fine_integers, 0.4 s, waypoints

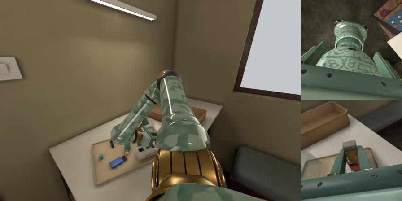R 194 -602 78, -73 -57 -39, -61 79 -2, 27. L 324 36 235, -12 -1 -99, 0 -100 1, 110. Base. Head -81 21. Camera 156 -92 470, 15 -92 -35, -99 -16 0
19430,-60156,7818,6306,-18931,4410,2685,32448,3568,23534,31279,24,-1926,11000,0,0,0,-14072,3628

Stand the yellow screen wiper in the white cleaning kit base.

19479,-60236,7363,6308,-18936,4398,1695,32471,3523,23527,31283,26,-1931,11000,0,-3,-4,-14069,3630
